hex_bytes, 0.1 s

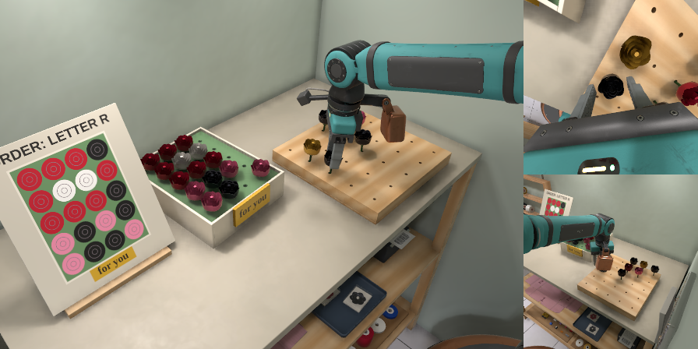R 170 626 851, -5 100 0, 2 0 100, 56. Camera 1515, 0 63 78, 100 -1 0

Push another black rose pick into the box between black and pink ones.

8008008008008008007ED
